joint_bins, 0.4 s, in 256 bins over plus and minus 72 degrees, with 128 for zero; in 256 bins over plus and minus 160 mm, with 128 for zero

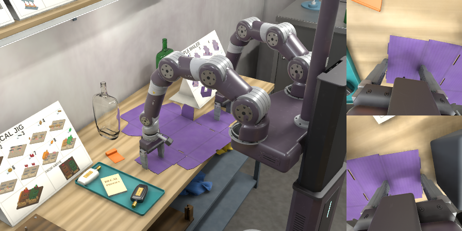R joints 9 57 27 79 8 17 -17, 465 -245 794, 0 4 -100, -1 -100 -4, 87. L joints 9 57 28 77 8 19 -17, 469 247 794, 0 -4 -100, 0 -100 4, 87. Torso joints 773. Base. Camera -522 1204 1882, 57 -63 -53, -74 -67 -1

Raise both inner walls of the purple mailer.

128 124 128 131 128 129 129 232 128 124 128 131 128 129 129 231 128 128 128 128
